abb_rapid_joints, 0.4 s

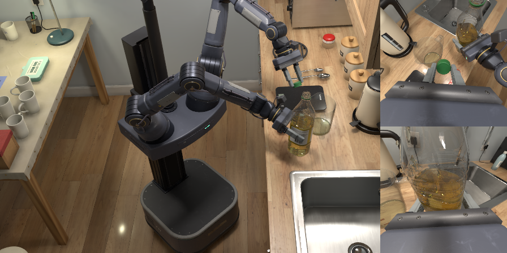R joints -44 63 0 81 56 -41 113, 611 210 129, 91 25 -33, 34 -92 22, 78. L joints -47 -13 -55 111 -17 37 156, 455 336 227, 64 -15 -76, -25 -97 -2, 36. Torso joints 542. Camera 1382 -847 1479, -59 40 -70, 65 76 -11
T_ROB_R: MoveAbsJ [-44.4,63.3,0.0,80.9,56.2,-41.2,113.4], vmax, fine, tool0;
T_ROB_R: g_MoveTo 78.3;
T_ROB_L: MoveAbsJ [-47.2,-13.1,-55.4,110.9,-16.9,36.8,156.0], vmax, fine, tool0;
T_ROB_L: g_MoveTo 35.7;
Set_torso [542.1];

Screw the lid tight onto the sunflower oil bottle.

T_ROB_R: MoveAbsJ [-40.4,63.1,4.7,83.8,48.5,-41.0,128.0], vmax, fine, tool0;
T_ROB_R: g_MoveTo 73.9;
T_ROB_L: MoveAbsJ [-48.7,4.9,-52.5,87.6,-5.9,60.9,155.9], vmax, fine, tool0;
T_ROB_L: g_MoveTo 29.8;
